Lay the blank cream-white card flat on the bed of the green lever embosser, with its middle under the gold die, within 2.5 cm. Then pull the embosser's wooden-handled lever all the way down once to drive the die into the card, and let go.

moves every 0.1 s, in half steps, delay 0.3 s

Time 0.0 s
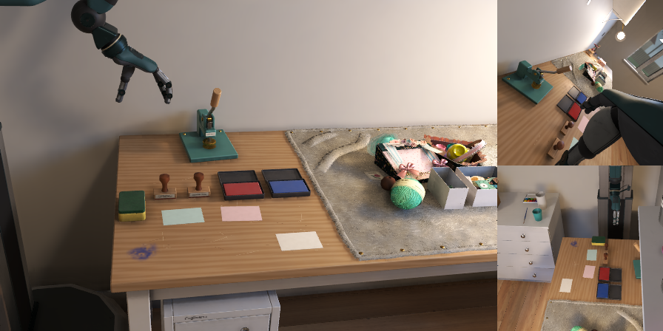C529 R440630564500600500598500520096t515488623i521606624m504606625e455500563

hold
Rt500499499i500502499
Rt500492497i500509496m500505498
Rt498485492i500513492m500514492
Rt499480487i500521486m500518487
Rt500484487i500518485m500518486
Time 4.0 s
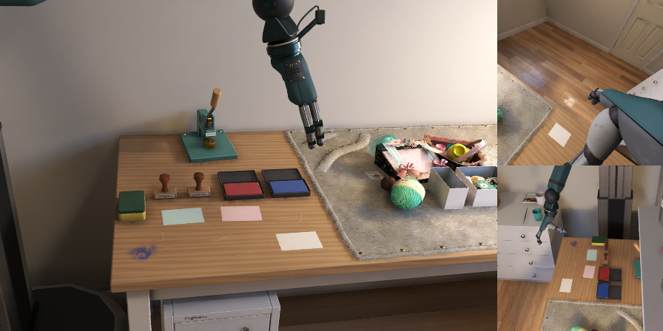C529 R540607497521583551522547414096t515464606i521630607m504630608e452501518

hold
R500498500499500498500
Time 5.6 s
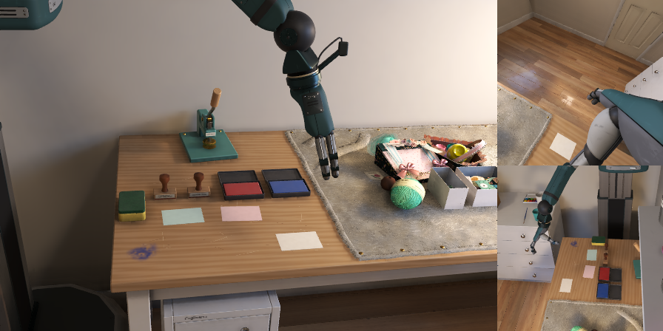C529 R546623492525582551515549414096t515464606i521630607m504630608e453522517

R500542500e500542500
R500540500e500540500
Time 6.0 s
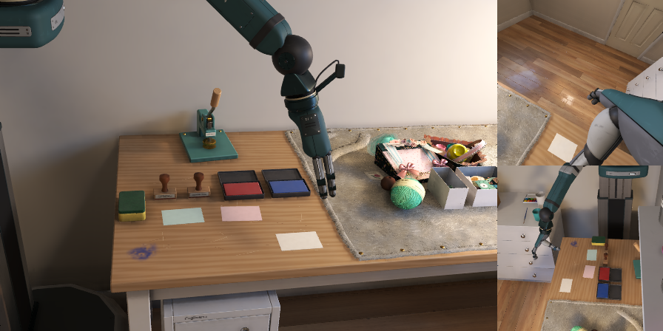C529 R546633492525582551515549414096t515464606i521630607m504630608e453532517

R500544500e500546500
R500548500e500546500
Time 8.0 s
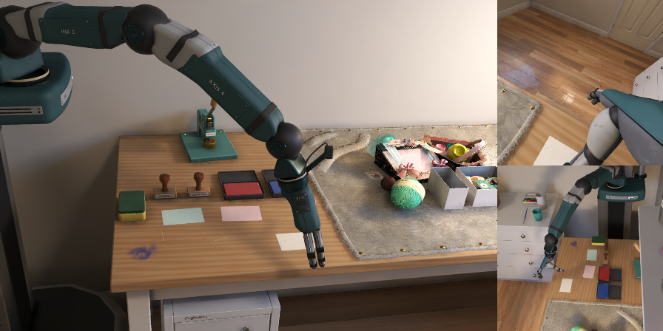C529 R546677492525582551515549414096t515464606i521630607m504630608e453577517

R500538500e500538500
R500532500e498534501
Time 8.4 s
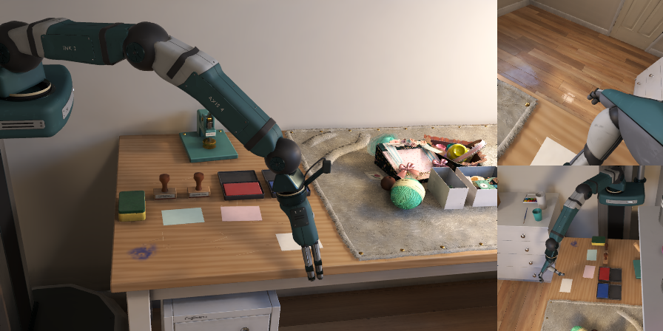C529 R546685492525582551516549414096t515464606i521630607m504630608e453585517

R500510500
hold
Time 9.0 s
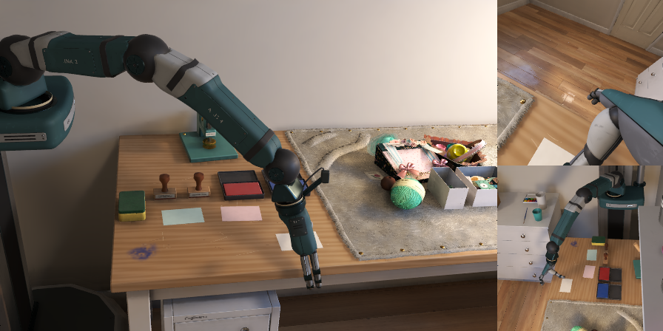C529 R546689492525582551515549414096t515464606i521630607m504630608e453589517

R500556506
R499558504
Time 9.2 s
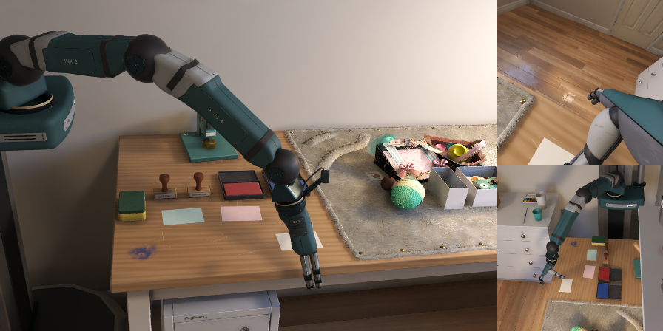C529 R546691492525582551516549414096t515464606i521630607m504630608e453590517

R499552504
R499542502
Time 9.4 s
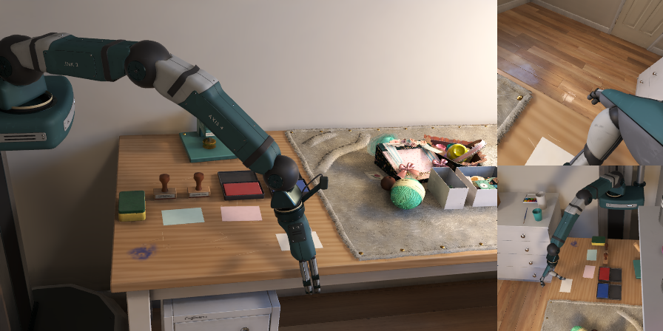C529 R546696493524582551516549414096t515464606i521630607m504630608e454595517

R499524502
hold
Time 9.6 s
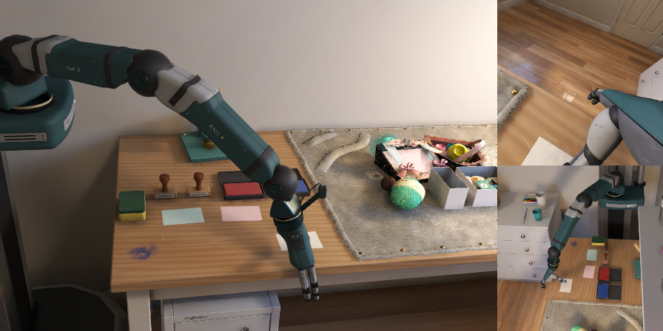C529 R545702493524582551516549414096t515464606i521630607m504630608e454600517

R500500500
hold
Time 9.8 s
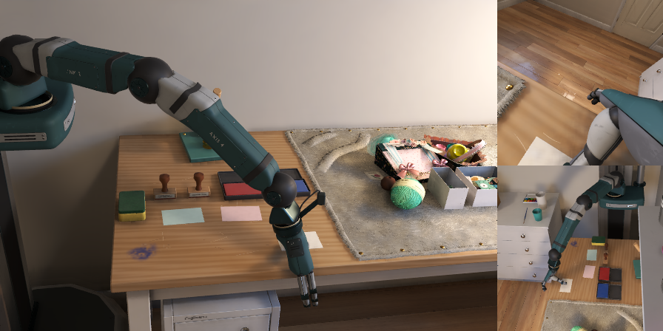C529 R545705494524582551516549414096t515464606i521630607m504630608e454602517

hold
R500504500
R500510500
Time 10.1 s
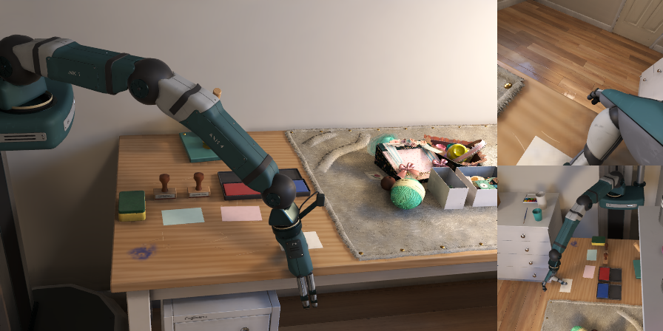C529 R545705494524582551516549414096t515464606i521630607m504630608e454602517

R500512500
R500512500
R500514500
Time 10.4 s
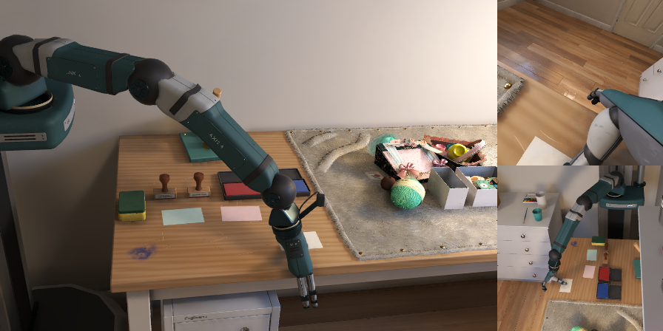C529 R545706494524582551516549414096t515464606i521630607m504630608e454603517

R500500500
hold
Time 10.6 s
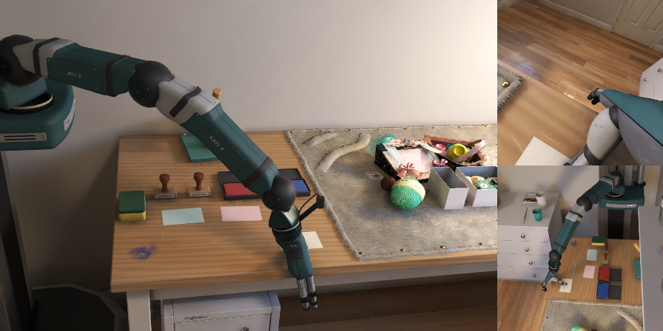C529 R545707494524582551516549414096t515463606i521630607m504630608e454604517

hold
hold
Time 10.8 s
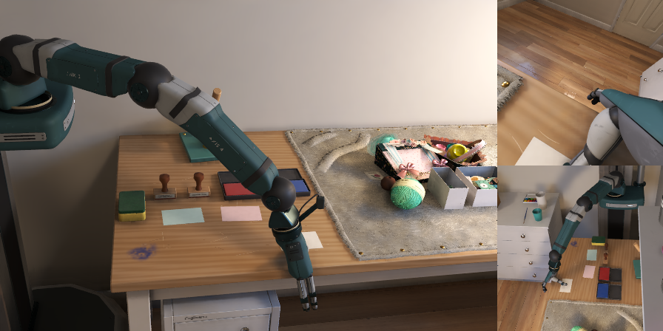C529 R546707494524582551516549414096t516463606i521630607m504630608e454604517

Rt499501500
hold
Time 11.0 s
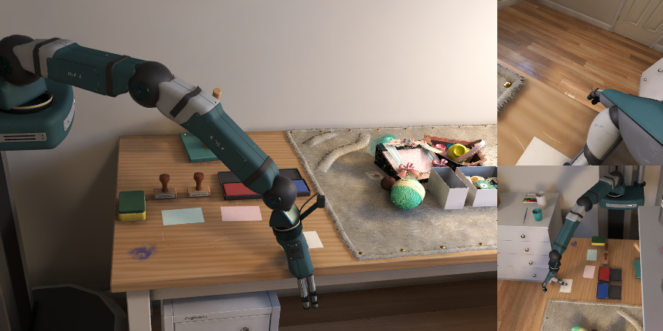C529 R546707494524582551516549414096t516463606i521630607m504630608e454604517

R497502497
R489502482500502500500t498501501
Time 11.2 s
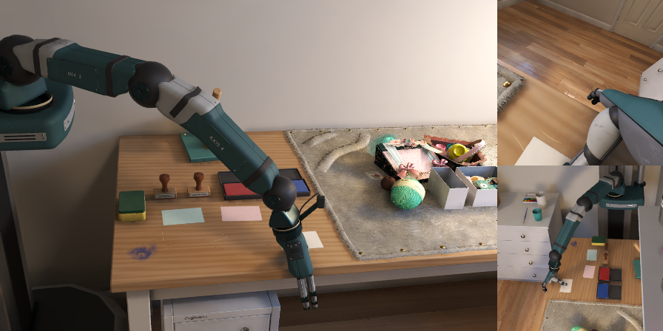C529 R546707494524582551516549414096t516463606i521630607m504630608e454604517

R478500465500506500500
R466500445500510500500
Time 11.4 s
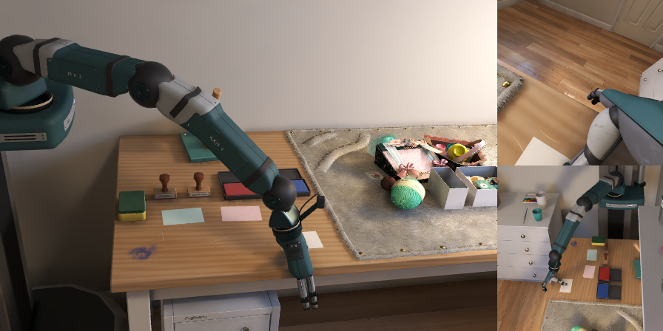C529 R545707494524582551516549414096t516463605i521630607m504630608e454604517

R457502433500512500500
R454502432500512500500
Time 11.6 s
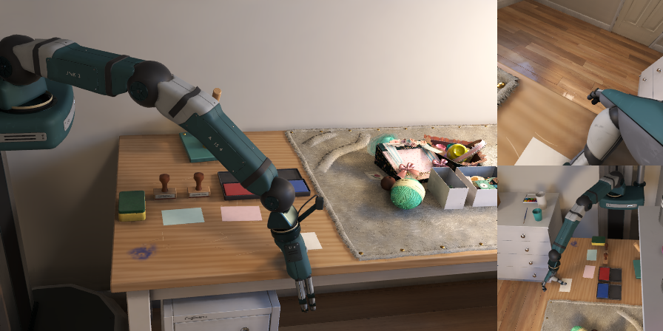C529 R543707491525582551514549414096t516463606i521630607m504630608e454602515

R456500431500512500500
R462502438500512500500
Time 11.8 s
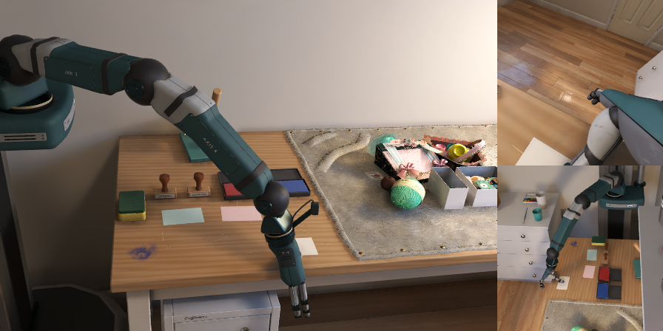C529 R539707484527582550510549413096t515464606i521630607m504630608e452600512

R470502450499510498500
R479502468
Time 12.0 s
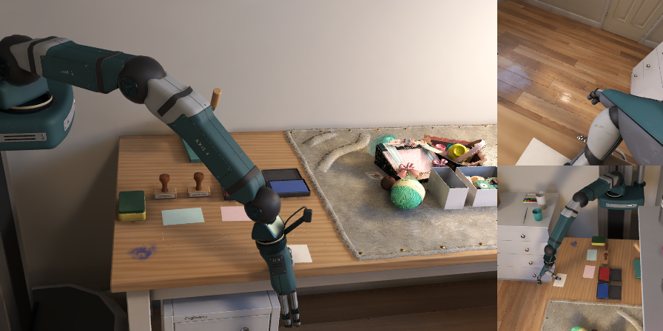C529 R534707477529582549506549413096t515464606i521630607m504630608e450598508

R486500481500502500500
R495496489
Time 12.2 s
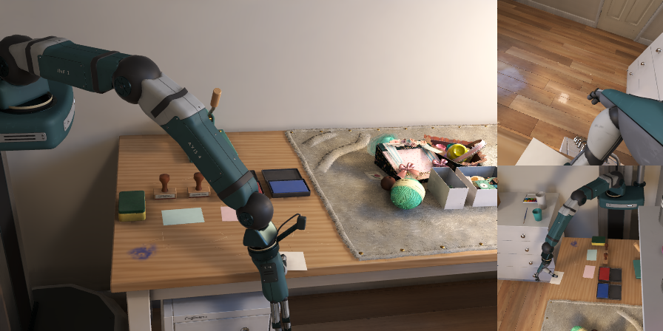C529 R531707472532582547503549413096t515464606i521630607m504630608e449597506

R498488494
R497472505t499501500
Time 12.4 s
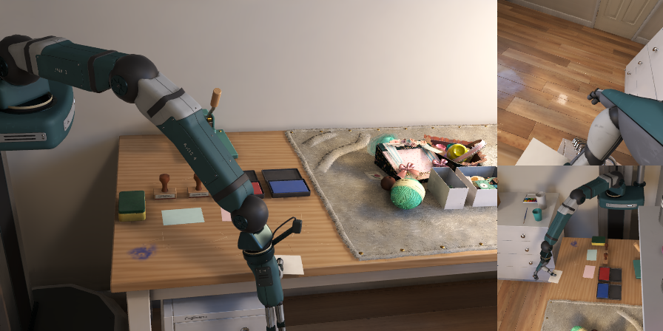C529 R530707469532582547502549413096t515464606i521630607m504630608e448596505

R495456514500498500500t501500500
R497452519
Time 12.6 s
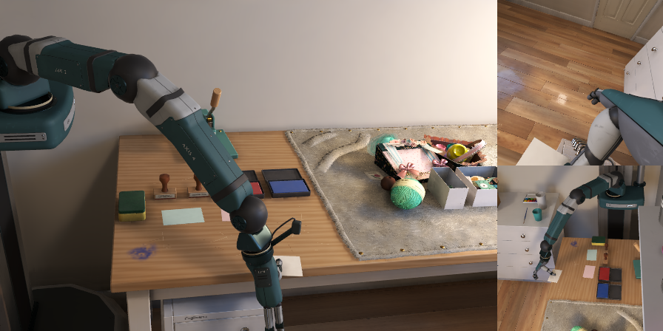C529 R530706469532582547502549413096t514464606i521630607m504630608e448596504

R496460524500496500500
R497476519
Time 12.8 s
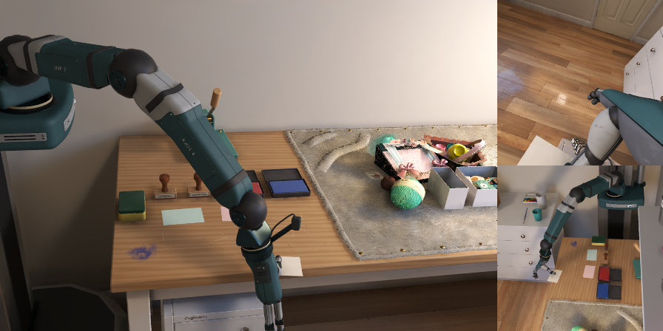C529 R529701470532582547502549413096t514464606i521630607m504630608e447591505

hold
R501498502
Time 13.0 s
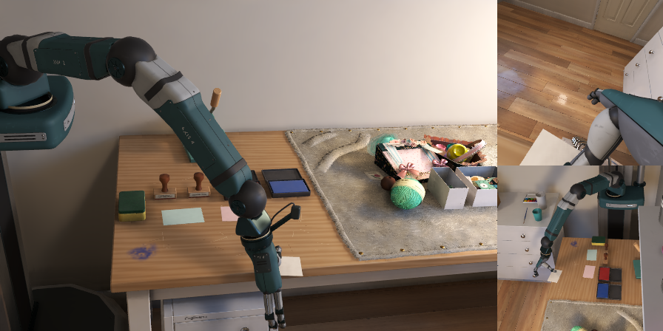C529 R529697472532582547503549413096t515464606i521630607m504630608e447586506

hold
hold
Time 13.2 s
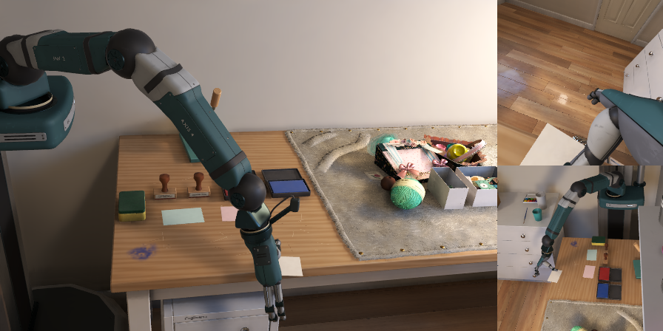C529 R528696474531582547504549413096t515464606i521630607m504630608e447584507

Rt500501502i499498503m500496502
Rt501507507i497491509m500475507
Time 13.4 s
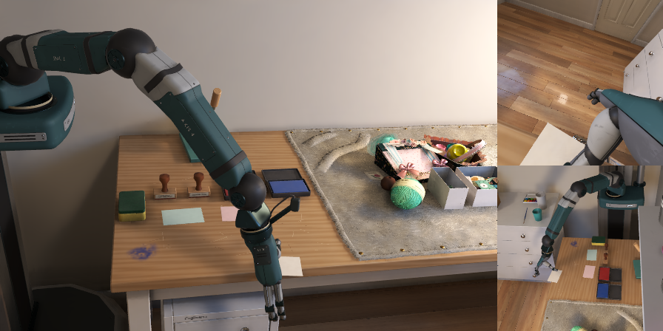C529 R529696474531582547504549413096t515464606i521630607m504630608e447584507

Rt501514512i495486512m500434497
Rt500519513i496480513m502424474
Rt502517510i497483509m503444459
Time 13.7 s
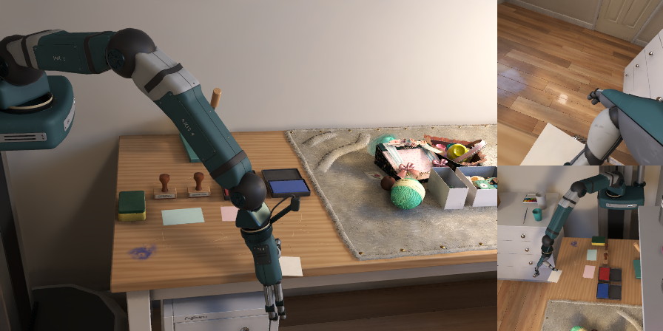C529 R529696474531582547504549413096t515465608i521629608m504628609e447584507

hold
Rt499506502
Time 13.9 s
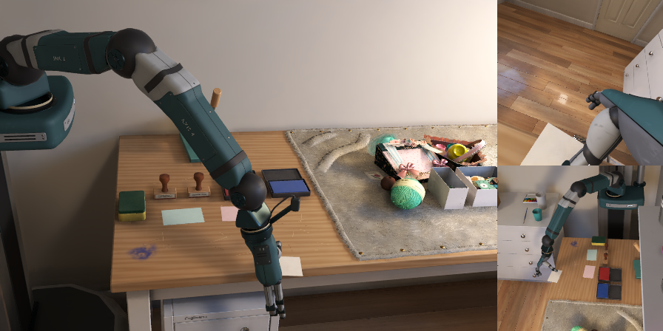C529 R529696474531582547504549413096t516473616i517620617m503583613e447584507

Rt498502501
hold
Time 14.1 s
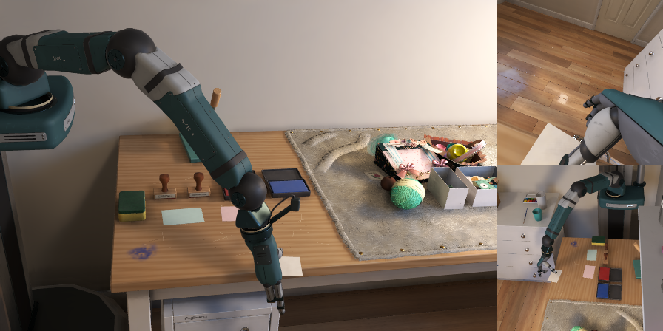C529 R529696474531582547504549413078t517484622i516608623m506547582e447584507

Rt500504501i500494502
R502500501501494504500t500514502i500482502
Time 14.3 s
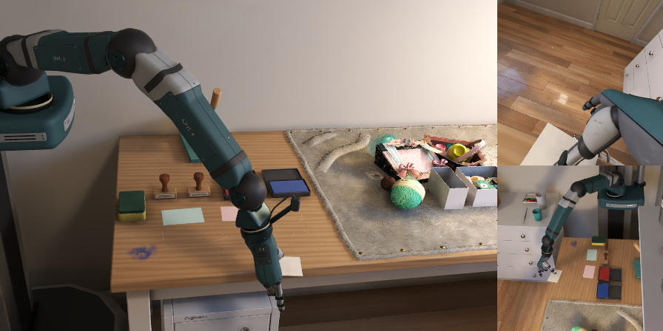C529 R529696474531582547504549413073t516487623i515606623m506544574e447584507

R504500501501486512500
R507498502503480518500t500512501i500488500
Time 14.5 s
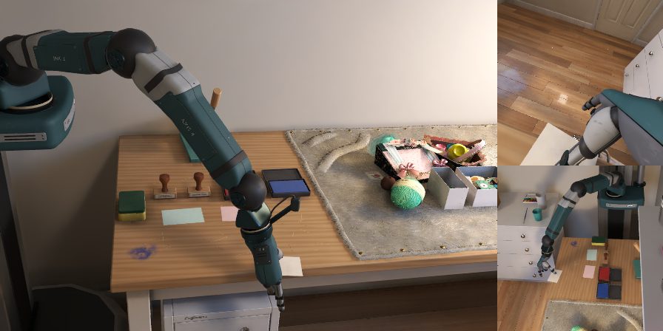C529 R529696474531582547504549413072t515487623i515606623m506544574e447584507

R507500502504474522500t500506500i500497500
R511500501506470523500i500496500
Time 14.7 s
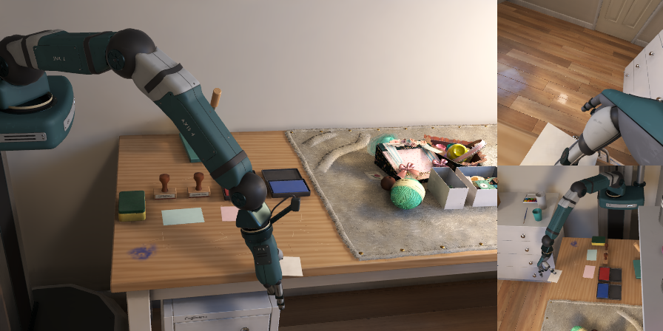C529 R529696474528583548505549413059t515494624i515594626m506544574e447586507

R511500501506470523500t500502498i500493500
R507498509507472519500t500508499i500489500
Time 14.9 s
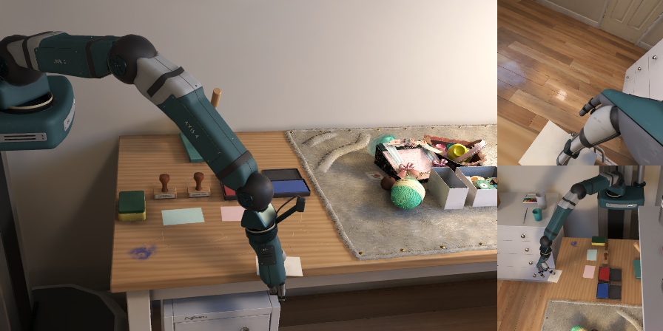C529 R529695474518584552509551414048t515503627i515588625m506544574e448591507

R504498515506476515500t500510500i500489500
R500496521505484509500t500511500i500490500
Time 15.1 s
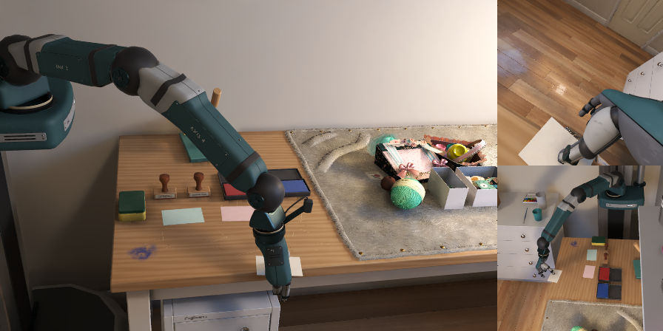C529 R530695474504584555514554417046t515504625i515586626m506544574e449601506

R497496526501492504500t500511500i500495500
R496494524500496500500t500509500i500496500
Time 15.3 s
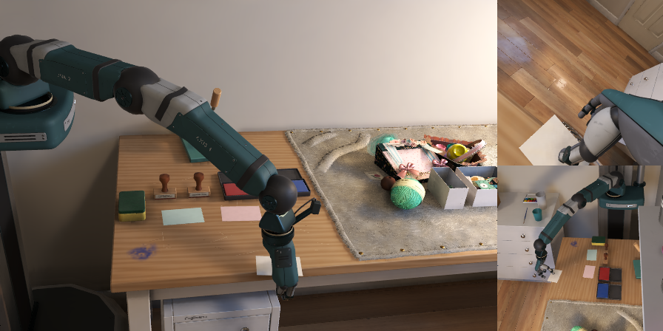C529 R530695475493582557518557420038t515508624i515579626m506544574e450610507

R495498520500498500500t500500499i500496499
Rt500501500i500499500
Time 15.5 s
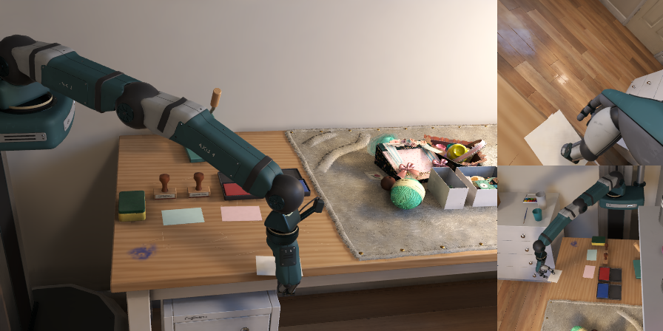C529 R529695478488581557520558421028t515515625i515573626m506544574e450608508

R499500502t500501500i500497500
Rt500507499i500494499m500500498
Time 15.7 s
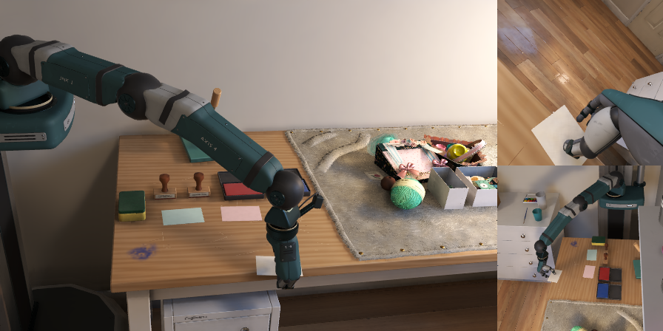C529 R529694480488581557522558422022t515520625i516571626m506544574e451604509

R500500500t500505500i500495500m500499500
Rt500504500i500496500m500500501
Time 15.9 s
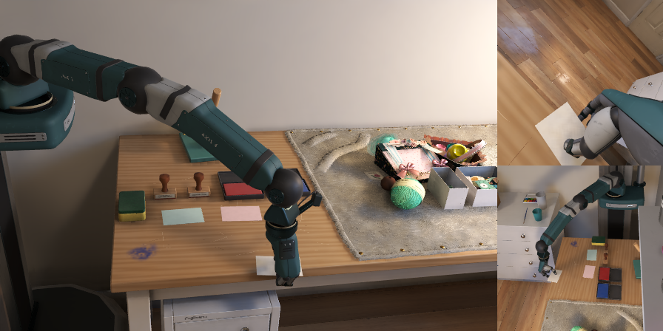C529 R529695481487581557522558422023t515519624i516570625m506544574e451604509

Rt500503501i500497501
Rt500503500i500496500
